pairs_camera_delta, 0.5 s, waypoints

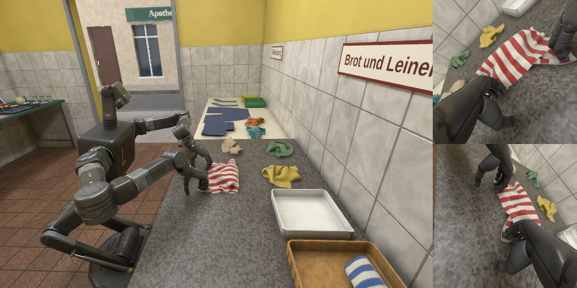R -101 209 975, -2 93 37, 72 -24 65, 56, tips 15 11 124, 20 82 125, 4 82 125, -12 83 122, -27 85 109. L -85 126 1154, -4 91 41, -100 -6 3, 56, tips 15 -12 124, 21 -82 126, 4 -82 125, -12 -83 122, -28 -85 109. Base. Camera 604, -3 -91 -41

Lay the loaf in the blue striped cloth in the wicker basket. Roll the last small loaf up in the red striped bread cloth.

R: position x=-1 y=+3 z=+1 rotation rx=-0.3 ry=-0.2 rz=+0.5 grip=+1 thumb thumb_x=+0 thumb_y=+0 thumb_z=+0 index index_x=+1 index_y=+0 index_z=+0 middle middle_x=-1 middle_y=+2 middle_z=+1 ring ring_x=+0 ring_y=+0 ring_z=+0 little little_x=+0 little_y=+0 little_z=+0 | L: position x=+0 y=+4 z=+2 grip=+1 thumb thumb_x=+0 thumb_y=+0 thumb_z=+0 index index_x=+0 index_y=-1 index_z=+0 middle middle_x=+0 middle_y=+0 middle_z=+0 ring ring_x=+0 ring_y=-1 ring_z=+0 little little_x=+0 little_y=+1 little_z=+0 | base forward=+0 left=+0 turn_left=+0.0
